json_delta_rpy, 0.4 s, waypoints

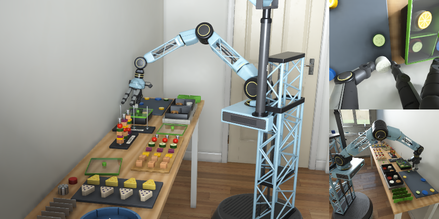R 816 283 943, 3 20 -98, -30 94 18, 38, tips 0 -35 175, 30 125 157, 0 26 191, -30 124 157. Base. Camera -1099 2315 1688, 61 -75 -27, -77 -63 0

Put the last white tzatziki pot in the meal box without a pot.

{"arm": {"position": {"x": -6.0, "y": -2.6, "z": 38.9}, "rotation": {"roll": -0.4, "pitch": -0.2, "yaw": -3.5}, "grip": 0.15, "thumb": {"thumb_x": 0.0, "thumb_y": 3.1, "thumb_z": -0.3}, "index": {"index_x": 0.0, "index_y": 1.6, "index_z": -1.5}, "middle": {"middle_x": 0.0, "middle_y": -3.8, "middle_z": -0.6}, "ring": {"ring_x": 0.0, "ring_y": 1.3, "ring_z": -1.7}}, "base": {"forward": 0.1, "left": 0.0, "turn_left": 0.0}}
